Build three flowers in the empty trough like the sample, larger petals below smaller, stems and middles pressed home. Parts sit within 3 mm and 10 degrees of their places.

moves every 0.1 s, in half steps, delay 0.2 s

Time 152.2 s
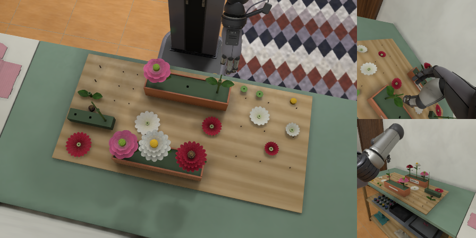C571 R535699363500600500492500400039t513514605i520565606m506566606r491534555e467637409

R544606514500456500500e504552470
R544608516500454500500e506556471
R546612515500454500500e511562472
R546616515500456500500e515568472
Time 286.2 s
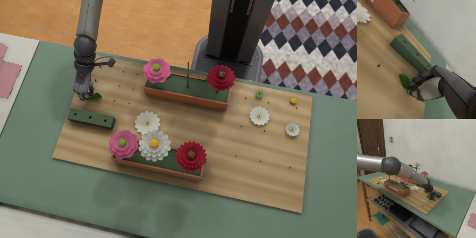C571 R414760365501600500461501408004t513531605i520547606m505549606r492534553e449675447

R511484506
R511474506m499494498r500500498
R513460507
R515448507
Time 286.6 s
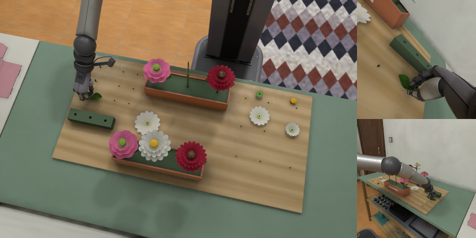C571 R414760365501600501461501408004t513531605i520546605m506549605r492534551e449675447

R519436506500498502500t501509497i500497499r500501499
R525426507
R537416507
R550408505500496500500r500501499
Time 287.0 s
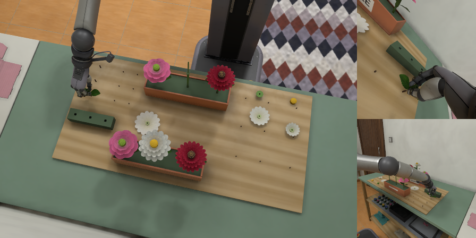C571 R415753365500600500461500408004t512531605i520546605m505549606r492534550e449675452

R564404504
R579402503500494500500
R593406503500494500500
R605410504500492500500
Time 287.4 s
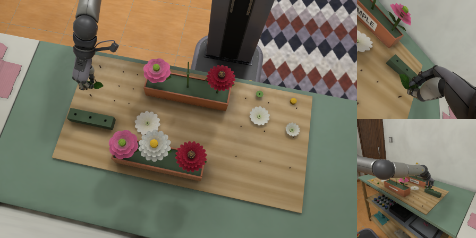C571 R423735365500600500463499407004t513531605i520546605m505549606r492536548e449676460

R613418505500492500500
R619424504502492500500
R624430503502492500500
R628434502500492500500
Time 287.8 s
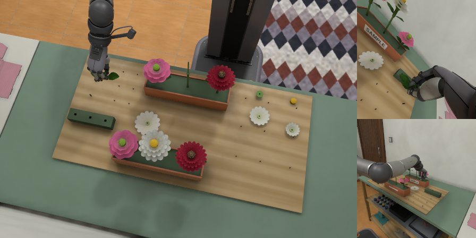C571 R440720366499600499466499406004t513531605i520546605m505549606r492536548e449679465

R628438502500492500500
R629442504500492500500
R629442504500492500500
R630444502e503444454
